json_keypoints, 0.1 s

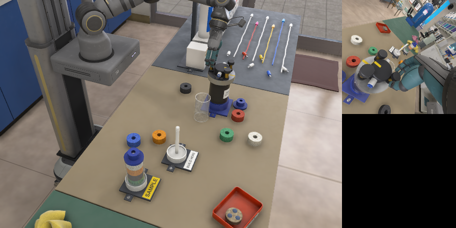R 565 8 201, 0 0 -100, -8 -100 0, 29, tips 13 18 105, 18 61 106, 3 60 105. Base. Camera 783 -994 830, -27 70 -66, 93 37 1
{"arm": {"points": [564.8, 7.8, 321.1, 567.0, 32.3, 201.1, 563.2, -16.9, 201.2], "thumb": [12.9, 18.3, 104.8], "index": [18.0, 60.9, 105.6], "middle": [2.9, 59.6, 105.2]}, "base": [0.0, 0.0, 0.000]}

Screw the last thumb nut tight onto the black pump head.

{"arm": {"points": [563.9, 8.4, 321.8, 552.3, 31.6, 201.7, 576.1, -14.9, 201.8], "thumb": [12.9, 16.5, 104.7], "index": [18.0, 61.7, 105.8], "middle": [3.8, 61.7, 105.3]}, "base": [-0.1, 0.1, 0.000]}
